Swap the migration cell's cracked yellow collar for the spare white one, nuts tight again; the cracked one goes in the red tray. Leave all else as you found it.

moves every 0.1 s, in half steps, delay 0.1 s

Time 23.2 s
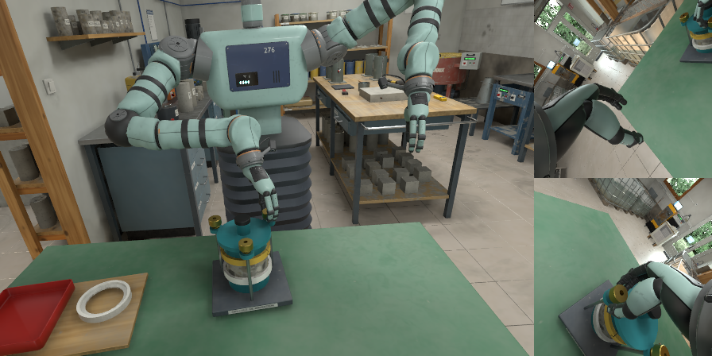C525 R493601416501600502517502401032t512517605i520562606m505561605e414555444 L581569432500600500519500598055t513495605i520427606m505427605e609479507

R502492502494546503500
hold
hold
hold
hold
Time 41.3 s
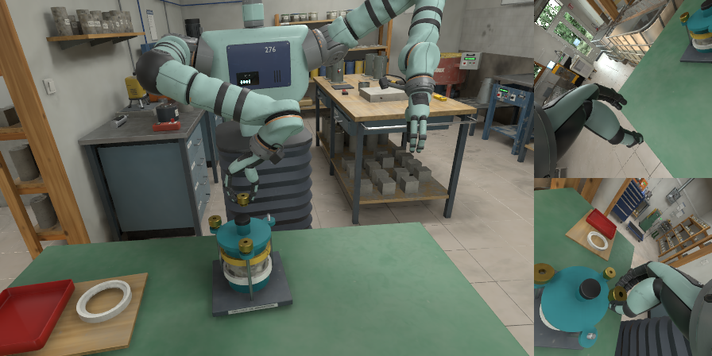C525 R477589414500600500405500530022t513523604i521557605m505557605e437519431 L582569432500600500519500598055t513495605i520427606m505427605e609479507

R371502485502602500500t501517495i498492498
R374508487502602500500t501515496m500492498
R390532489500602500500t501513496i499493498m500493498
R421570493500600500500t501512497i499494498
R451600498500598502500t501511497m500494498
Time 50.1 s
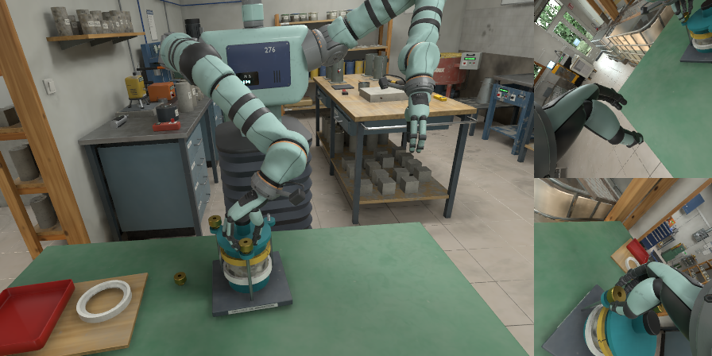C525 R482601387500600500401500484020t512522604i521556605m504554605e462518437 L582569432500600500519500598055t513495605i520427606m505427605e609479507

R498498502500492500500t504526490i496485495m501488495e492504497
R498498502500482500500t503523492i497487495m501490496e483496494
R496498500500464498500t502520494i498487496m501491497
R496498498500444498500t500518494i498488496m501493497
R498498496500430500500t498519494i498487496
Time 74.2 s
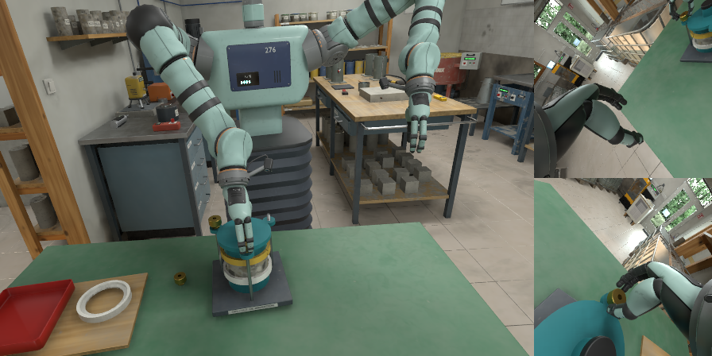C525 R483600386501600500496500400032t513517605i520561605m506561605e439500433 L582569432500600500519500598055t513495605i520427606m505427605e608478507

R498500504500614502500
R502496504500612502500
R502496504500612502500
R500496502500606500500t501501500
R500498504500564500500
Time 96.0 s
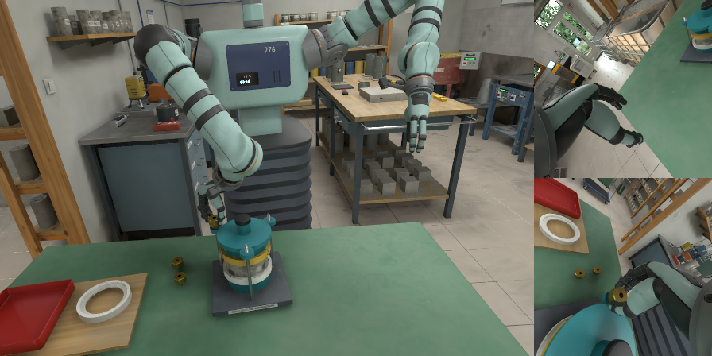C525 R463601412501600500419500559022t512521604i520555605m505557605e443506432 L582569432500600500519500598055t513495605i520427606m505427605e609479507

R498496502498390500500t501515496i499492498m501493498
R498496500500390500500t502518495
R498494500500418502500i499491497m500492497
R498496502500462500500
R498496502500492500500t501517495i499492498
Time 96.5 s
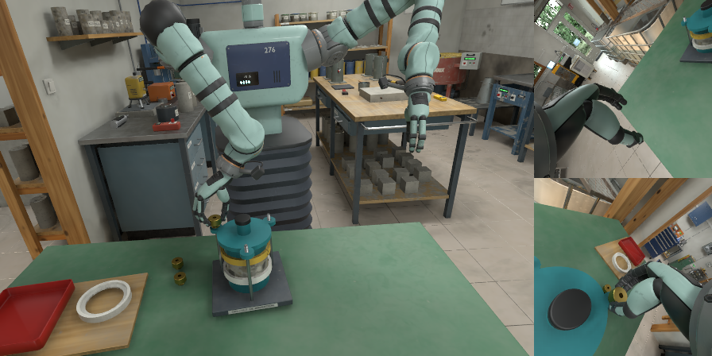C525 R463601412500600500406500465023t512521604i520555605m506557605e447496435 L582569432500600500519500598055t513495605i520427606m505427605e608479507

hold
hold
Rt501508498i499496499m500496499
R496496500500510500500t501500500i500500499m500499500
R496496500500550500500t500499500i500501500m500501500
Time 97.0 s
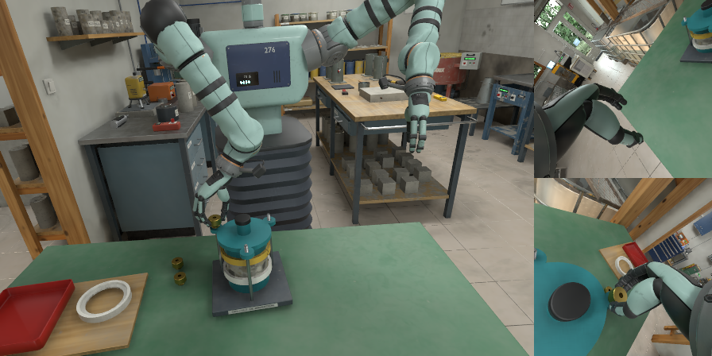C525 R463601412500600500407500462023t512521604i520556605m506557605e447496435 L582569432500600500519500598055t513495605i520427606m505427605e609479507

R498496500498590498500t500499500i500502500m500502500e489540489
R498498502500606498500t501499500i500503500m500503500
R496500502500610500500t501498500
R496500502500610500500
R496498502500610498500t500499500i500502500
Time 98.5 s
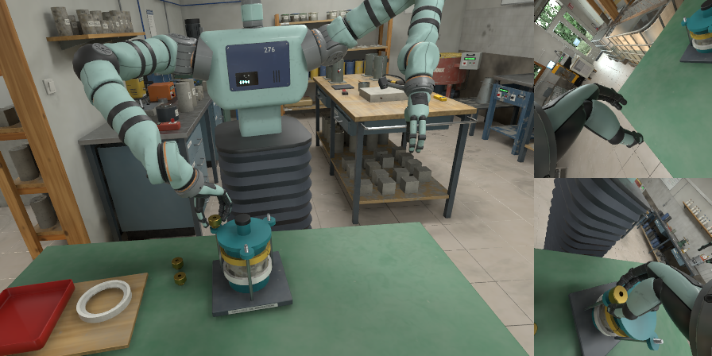C525 R463601411499600500582501557031t513517604i520561605m506561605e404514437 L581569432500600500519500598055t513495605i520427606m505427605e609479507

R500496504498610498500
R504496504498610496500
R507494505498610496500e576408481
R504492504498610498500e594420479
R498494498496612500500e569464484
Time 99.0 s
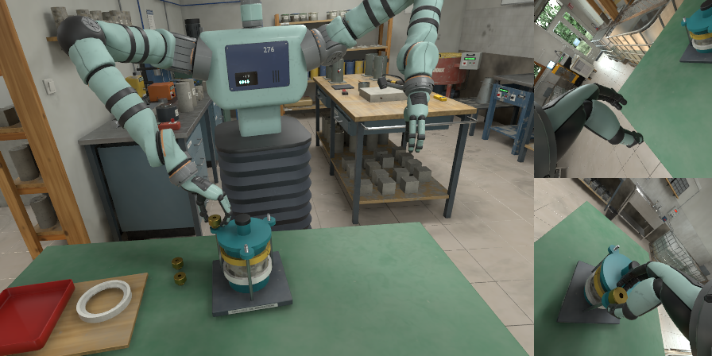C525 R464601412501600502589500455031t512517604i520561605m506561605e404498439 L581569432500600500519500598055t513495605i520427606m505427605e608479507

R496496500496610502500e527510489
R495498505498610504500t501503500e497548488
R493500507500604504500t502504500e490570487
R495498507498562504500t502504500e495552493
R497498506
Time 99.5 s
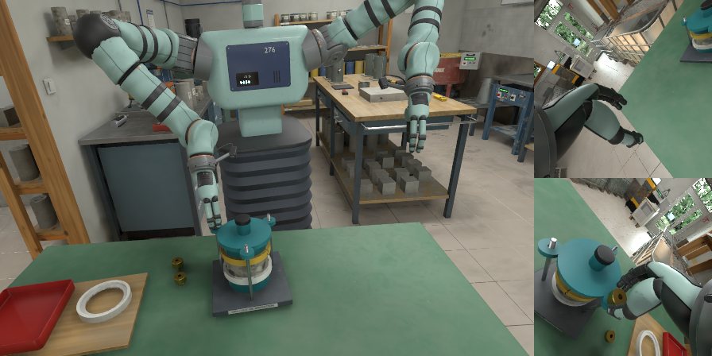C525 R463600411501600501499501400031t512517605i520561605m506561605e410504436 L581569432500600500519500598055t513495605i520427606m505427605e608479507

hold
R500492502500500500500t500501500
R500496502500500500500
Ri500498500m500497500
R498498502i500496500m500495500
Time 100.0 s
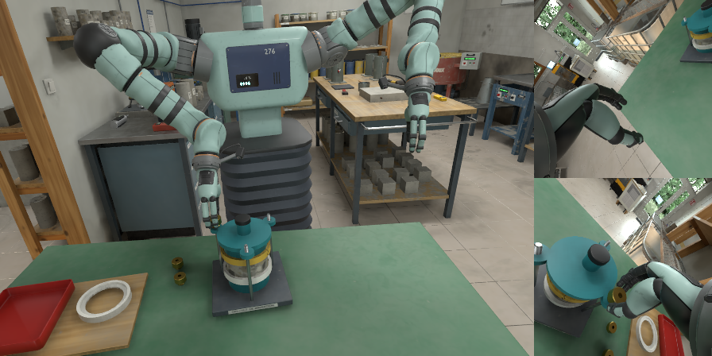C525 R463600411500600500496500400030t513518605i520561605m506561605e410505436 L582569432500600500519500598055t513495605i520426606m505427605e608479508

R498498502500498500500e488510501
R498498502500492500500t500502499i500501500m500499499e480514504
R498498502500480500500t500514497i500496499m499495498e479508507
R498498502500446500500t502526491i499490497m499489495
R498496500500410500500t503532487i498486496m499485494
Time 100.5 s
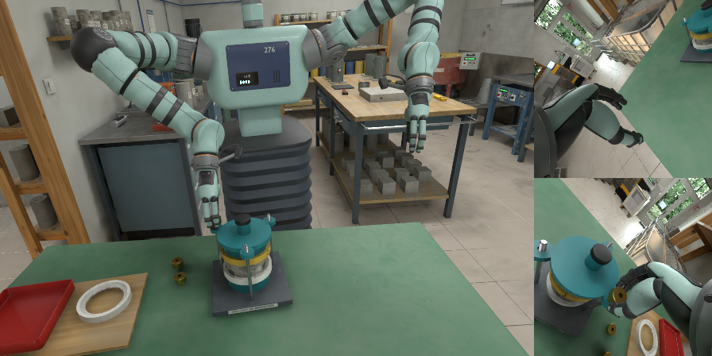C525 R463601412500600501509501400024t514520604i520557605m505557605e404506438 L582569432500600500519500598055t513495605i520426606m505427605e609479507

R498498500500392498500t502531487e462474523
R496496500500388498500t502531487i499487496m500485494
R498496500500388500500t501530488
R500496498500390500500t500526490i499488496m500487494
R500496500502390500500t499522492i499491497m500490496e531496486
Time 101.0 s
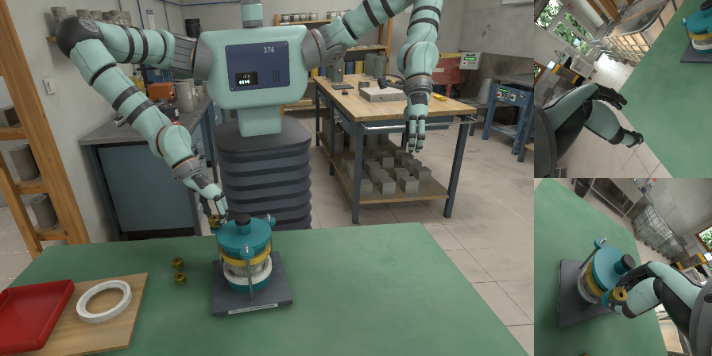C525 R463601412500600499590500456022t515522604i520556605m505556605e401499440 L581569432500600500519500598055t513495605i520426606m505427605e608479507

R498496500502388500500t498519494i499493498m500492497
R498496500500388502500t497516495i499494499m500493498
R498496500500390502500t498515496i499494499
R500496500500390502500t498514496
R500498500500390500500t498513497i499494498e566538478
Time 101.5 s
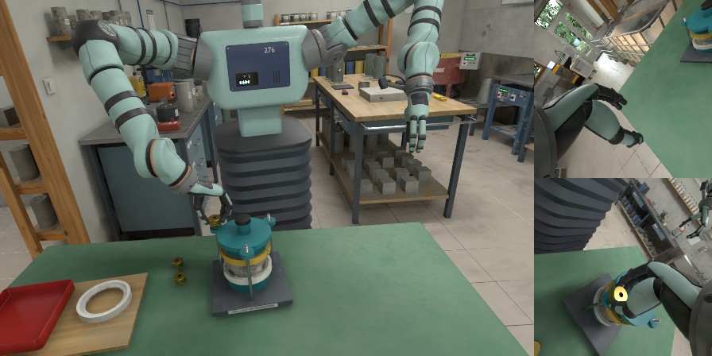C525 R463600412500600500588500548023t514522604i520557605m505557605e411504436 L581569432500600500519500598055t513495605i520426606m505427605e608479507

R500498500500390500500t498512497
R500496500500390502500t499514496
R500496500500390502500t500517495i499493498m500490496e580516493
R500496502498390502500t500519494i499491498m500489496
R500496502498388502500t500521493m500488495e562494499
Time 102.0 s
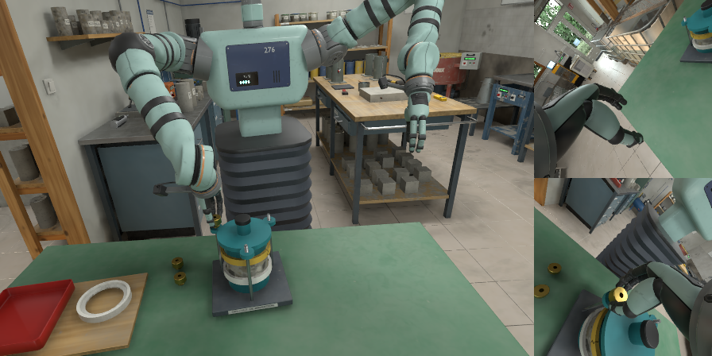C525 R463601411501600500491500600023t513522604i520557605m505557605e434510431 L582569431500600500519500598055t513495605i520426606m505427605e608479507

R500496502500388502500
R500496502500390502500t501521493
R498496502498388502500t501520494m499489496
R498496502498388502500t501519494e519466508
R498496502500390502500t500518495i499493498m500490497
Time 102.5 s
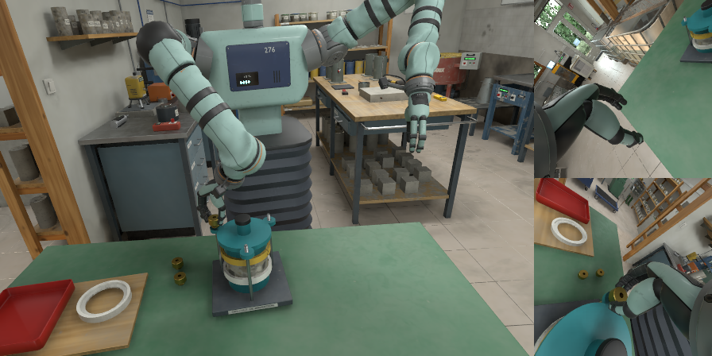C525 R463600411500600500409500541022t513522604i520556605m505557605e445503433 L582569432500600500519500598055t513495605i520426606m505427605e609479507

R498496500500388500500t500516495i499494498m500491497
R496496502500396500500t500515496i499495498m500492497
R496496504500438500500t501514496i499496499
R496496502500480500500m500493497
Rt500516495i499494498m500492497
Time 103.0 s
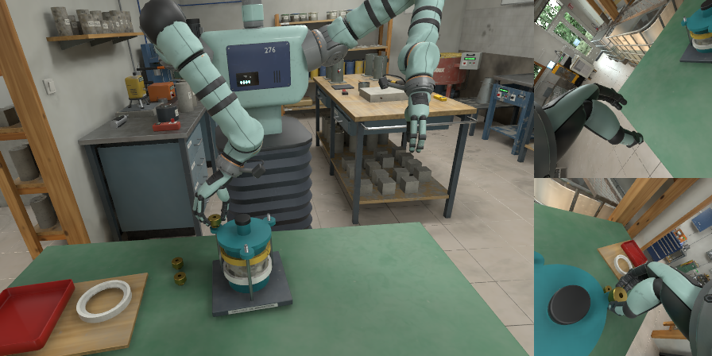C525 R463600412500600500407500462023t513521604i520557605m505557605e446496435 L582569432500600500519500598055t513495605i520426606m505427605e608479507

Rt500519494i499492498m500491497
Rt500515496i499494499m500493498
R496496502500502500500t500505499i500498500m500498499
R496496502500510500500t500499500i500501500m500501500
R496496500498552500500t500499500i500502500m500501500
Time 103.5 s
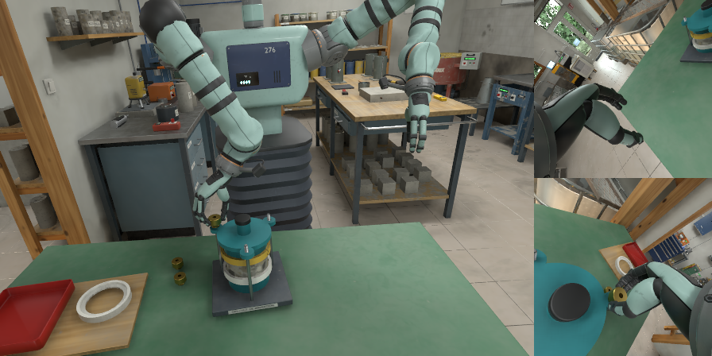C525 R463600412500600500407500462024t514520604i520557605m505557605e446496435 L582569432500600500519500598055t513495605i520426606m505427605e608479507

R496496500498594500500t500498500i500502500m500502500
R498498502500610498500i500503500m500502500
R498500502500614498500t501499500i500501500
R498500502500616500500t500499500m500502500
R498498502500616500500
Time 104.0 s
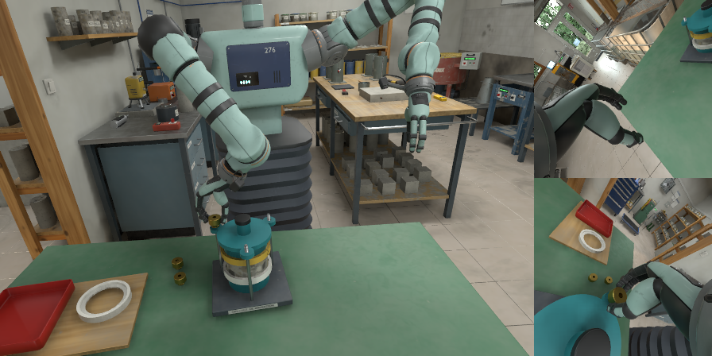C525 R463600411500600499414500552029t514518605i520559605m505560605e442507432 L582569431500600500519500598055t513495605i520426606m505427605e608479507

R496498502500614498500i500501500
R496498502500612498500
R496498502500614498500
R496498502498614498500
R496498502498614498500
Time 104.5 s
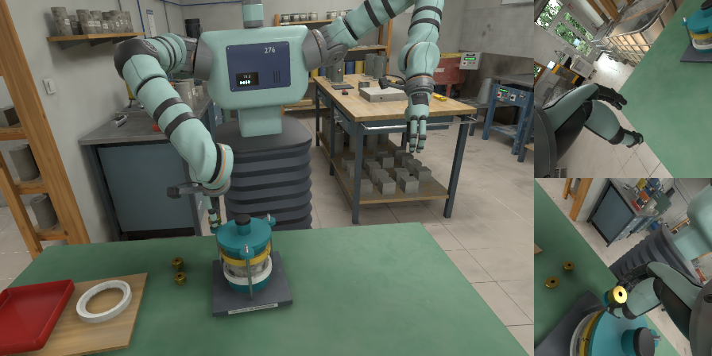C525 R463600411499600500508500600031t513517605i520560605m505561605e423514432 L582569432500600500519500598055t513495605i520426606m505427605e609479508

R496498504500614498500
R496498504500614498500
R498496502498616498500t499500500i500501500
R498496502498616498500e430474534
R500496504498614496500
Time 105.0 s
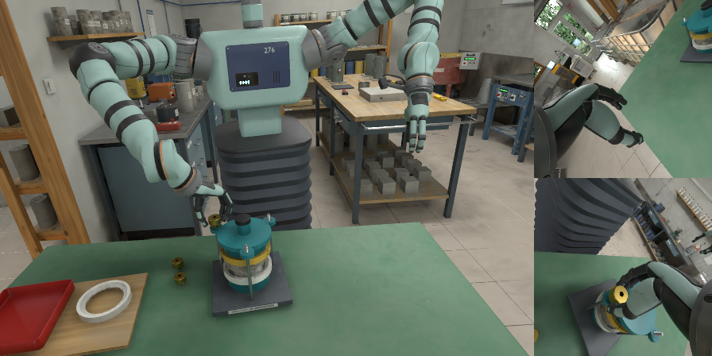C525 R462601411498600501593501537031t513517605i520561605m505561605e399511440 L581569432500600500519500598055t513495605i520426606m505427605e609479507

R502496504498614498500
R507496505498616498500
R506494503498612496500e592414479
R500492498496610498500e573450485
R496496500496612502500e539496487
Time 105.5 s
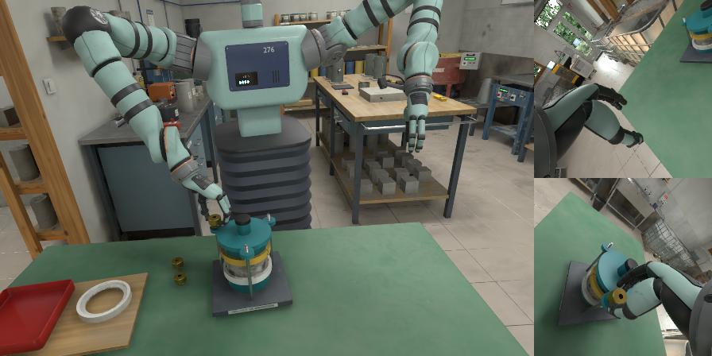C525 R464600411501600502582500443032t512516605i520561605m505561605e408495439 L581569432500600500519500598055t513495605i520426606m505427605e608479507

R495498505498614504500t501503500e509536487
R495498507498614504500e494566485
R495498507498608504500t502504500e502574484
R497498506500568502500
R501498506498524502500e507518495
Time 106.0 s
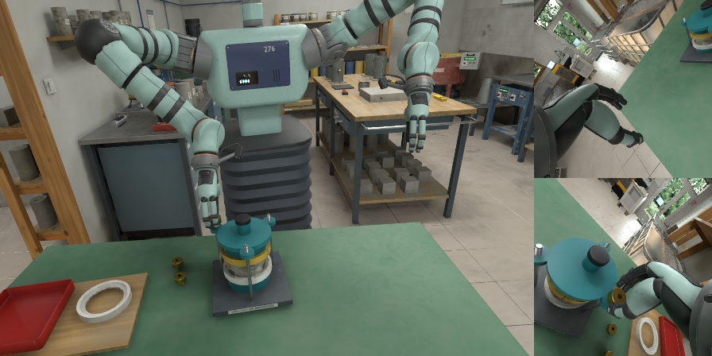C525 R463600411501600501482501402031t513517605i520561605m505561605e412506435 L581569432500600500519500598055t513495605i520426606m505427605e609478507

R500496502498504502500t500501500
Rt500500499
hold
Rt500503500i500499501m500498500
R498498502t500504500i500496500m500495500
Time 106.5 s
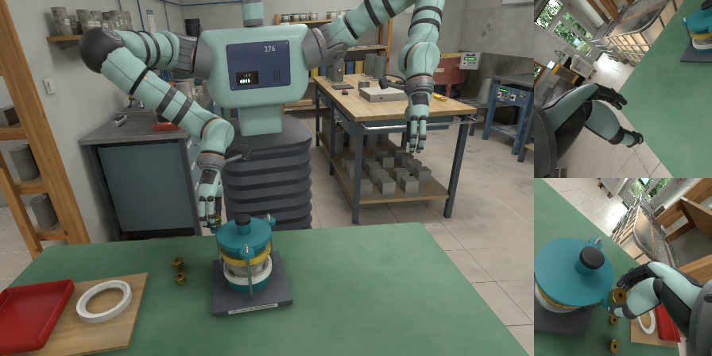C525 R463600411500600500477500403031t513518604i520561605m505561605e412507435 L582569432500600500519500598055t513495605i520426606m505427605e609479507

R498498502500498500500i500495500
R498498502500492500500i500498499m500499499
R498498502500484500500t501514496i499495498m500495497
R498498500500450500500t502526491i499489497m500489495
R498498500500412500500t503531487i498486496m499486494e439490525
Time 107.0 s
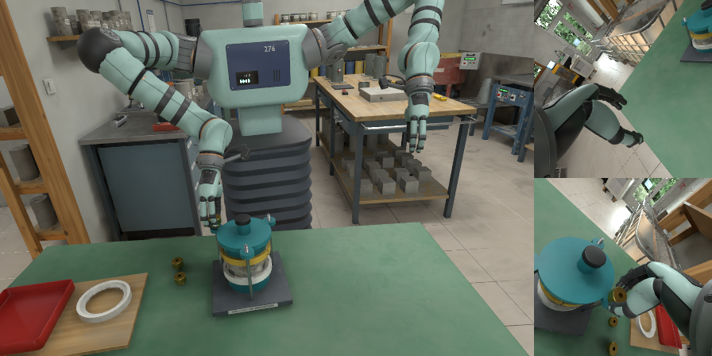C525 R463600412500600501489500401023t514521604i520557604m505557604e408507436 L582569432500600500519500598055t513495605i520426606m505427605e609479507

R496496500500394498500e441474529
R496496500500390498500t502531487i498486496m499486495
R498496498500388500500
R498496498500388500500t500527489i499487496m501488496
R498496500500388500500t499524491i499489497m501490496
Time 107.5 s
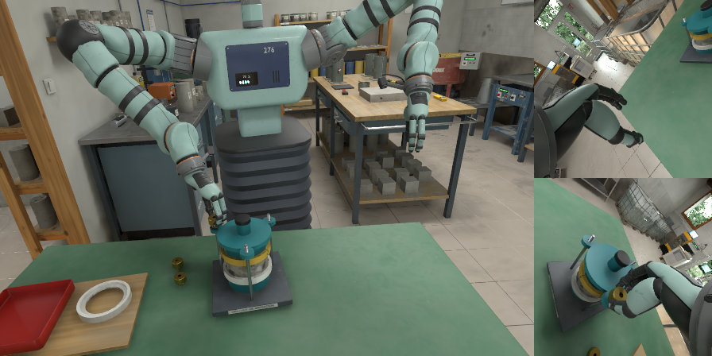C525 R463600412500600500578500438021t515522604i519556605m504556604e400500441 L581569432500600500519500598055t513495605i520426606m505427605e608479507

R498498500500388500500t498520493i500491497m501492497e534498484
R498498500502390500500t497517495i500493498m500493498
R498498500502390502500t497515495i500494498m500494498
R500496500500388500500t497514496i499494499e554532476
R500496500500390500500t498513497i499495499
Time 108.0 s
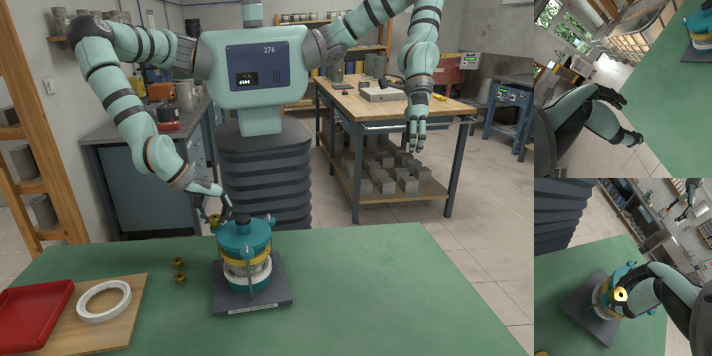C525 R463600412500600500592500538023t514522604i521557605m505557605e411504436 L581569432500600500519500598055t513495605i520426606m505427605e608479507

R500498500500390502500t499515496i499494498e572534477
R500498500500390502500t499516495i499492498m500491497e574534481
R500498502500390502500
R500496502500388502500t500519494i498491498m499490496e579514491
R500496502500388502500t501520493m499489496
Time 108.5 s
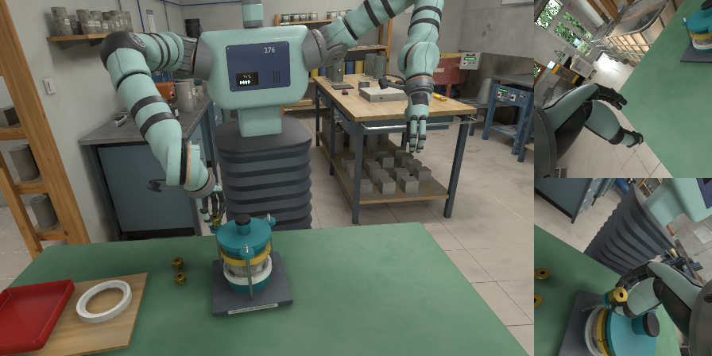C525 R463600412501600500512500599022t512522604i520556605m506558605e430510431 L582569431500600500519500598055t513495605i520426606m505427605e608479507

R500496502498390502500e562496499
R500496502498390502500
R500496502500388502500
R498496502500388502500
R498496502500388500500t502518494m500490496
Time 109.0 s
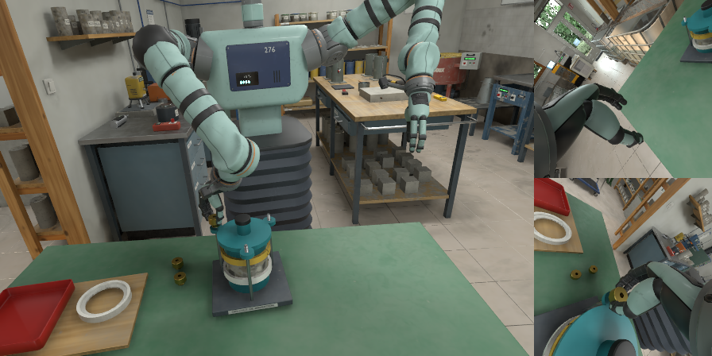C525 R463600411500600500419500559022t512523604i520557605m505558605e445504433 L582569432500600500519500598055t513495605i520426606m505427605e608479507

R498496502500390500500e517464508
R498496502500396502500t502517495i499492498m500490497e496474504
R498492502500432500500
R496490504500476500500
R496492502t501516496m499491497
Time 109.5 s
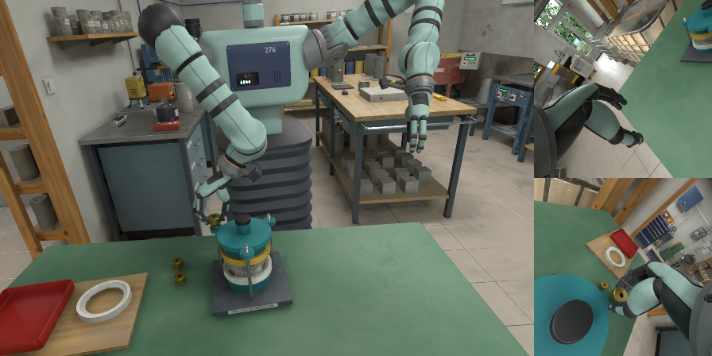C525 R463599412500600500402500480022t513522604i520557605m506558605e445497434 L582569432500600500519500598055t513495605i520426606m505427605e608479507

Rt500511498i500495499m500494498
R498496502t500510498i500496499m500495498
Ri500497499
R496494502t501509497
R495478505500506500500m500495498
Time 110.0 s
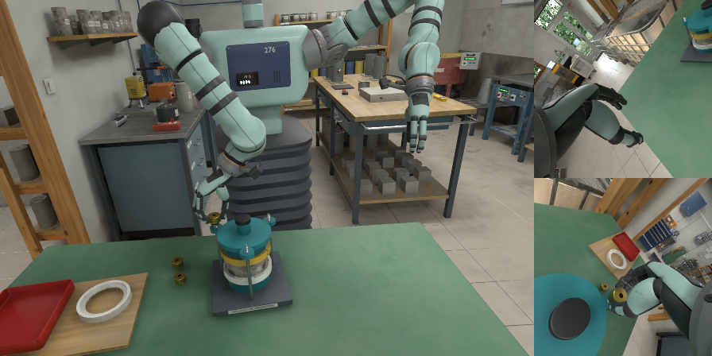C525 R463599411500600500402500480023t512521604i520556605m505558605e445497434 L582569431500600500519500598055t513495605i520426606m505427605e608479507

R493462507500514500500t501511497
R478466521500540498500t501515496i499495498m500493497
R458478537500568498500t502520494i499491497m499490496
R445494549500588500500t502524492i498489497m499488496
R438506554500598500500t503528489i498488496m499486494
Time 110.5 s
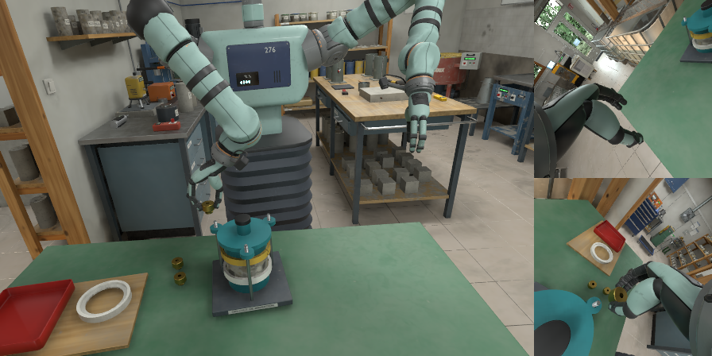C525 R458592416501600500400501510022t513522604i520556604m506558605e439493435 L582569432500600500519500598055t513495605i520426606m505427605e608479507

R438520552502602500500t503530488i498486496m500484494
R439536547502602500500t503528489i498487496m500485494
R444548541502602500500t503525490i498488496m500486494
R448556536502602500500t502522492i498490497m499489496
R452560534500602500500t502519494i499492498m499491497
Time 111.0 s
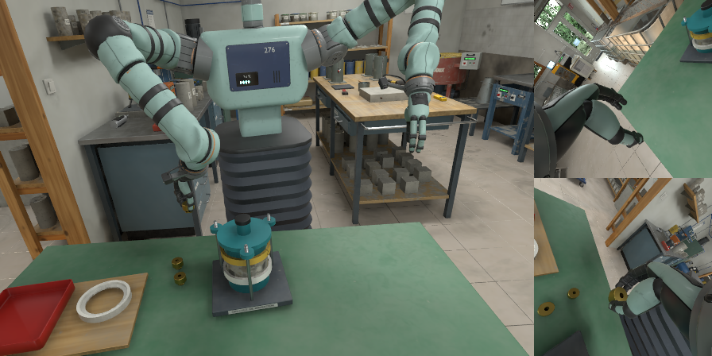C525 R441602429500600500459500591022t513523604i520556605m506558605e410507436 L581569432500600500519500598055t513495605i520426606m505427605e608479507

R452560534500602500500t501517495i499493498
R453560532500600500500t501515495
R457558529500594498500t501514496i499494498m500492497
R463558527498570498500t501513496
R468558522498542500500t501515496i499493498e469538526
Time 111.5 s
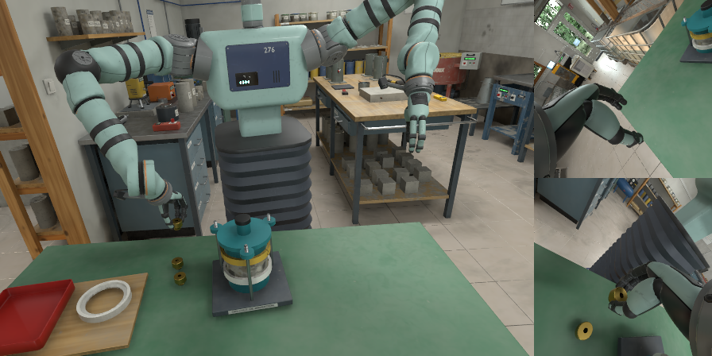C525 R429619437500600501548499588022t513522604i520557605m505558605e387520447 L581569432500600500519500598055t513495605i520426606m505427605e608479507

R480564514500520500500t502519494i499491498m500490496e495544509
R491568509t502522493i499490498m500488496e512554499
R496558504498502500500t502523492i499490497e514548498
R498542502i499489497
R498526502t501521493i499490497
